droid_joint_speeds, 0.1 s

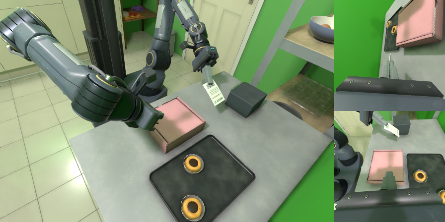R joints 2 22 10 74 -158 -86 91, 478 -103 143, -7 71 -70, 99 10 0, 0. L joints -5 -15 2 126 -146 -14 44, 444 155 137, 80 -41 -43, -48 -1 -88, 0. Torso joints 310. Base. Camera 750 -317 524, -51 46 -72, 61 79 7

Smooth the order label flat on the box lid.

[-0.04, -0.01, 0.00, 0.07, 0.00, 0.08, 0.01, 1.00, 0.83, 0.20, 1.37, 0.02, -0.60, 0.42, 1.03, 1.00, 0.000, 0.000, 0.000, 0.00]
